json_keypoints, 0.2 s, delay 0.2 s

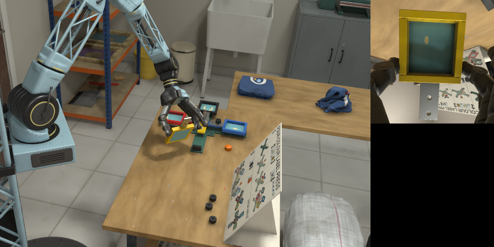R 626 -16 160, 4 -64 -76, 100 8 -1, 93, tips 0 -62 176, 30 95 176, 0 54 178, -30 96 176. Base. Camera -27 -1409 1117, 37 77 -52, 92 -39 7
{"arm": {"points": [621.2, 61.1, 251.3, 570.2, -20.5, 160.1, 682.4, -11.6, 158.9], "thumb": [0.0, -61.6, 175.9], "index": [30.3, 95.3, 175.9], "middle": [0.0, 54.3, 177.7], "ring": [-30.3, 96.1, 176.0]}, "base": [0.0, 0.0, 0.000]}

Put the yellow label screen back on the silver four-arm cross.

{"arm": {"points": [638.1, 44.9, 269.2, 608.0, -15.0, 158.4, 699.3, 19.2, 158.0], "thumb": [0.0, -24.7, 170.8], "index": [30.3, 94.8, 176.1], "middle": [0.0, 1.3, 163.8], "ring": [-30.3, 95.6, 176.3]}, "base": [-0.1, 0.0, 0.000]}
